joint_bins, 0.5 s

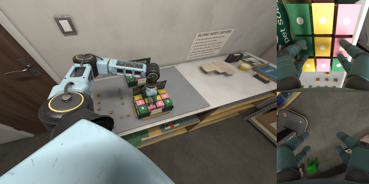R joints 70 84 -60 113 -88 100 -88, 403 -390 238, 0 0 -100, 45 -89 0, 58, tips 19 -37 131, 19 37 131, -19 38 131, -19 -37 131. L joints 73 64 -84 117 -101 85 -68, 419 246 114, 1 0 -100, -51 -86 0, 69, tips 19 43 131, 19 -42 131, -19 -43 131, -19 43 131. Torso joints 719. Base. Head 43 50. Camera 109 52 614, 47 44 -77, 68 -73 0

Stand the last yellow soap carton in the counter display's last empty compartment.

128 128 128 128 128 128 128 133 128 128 128 128 128 128 128 128 128 128 128 128 142 131 140 134 145 147 129 159 128 128 128 128 128 128 128 128 128 128 128 128 128 128 128 128 128 128
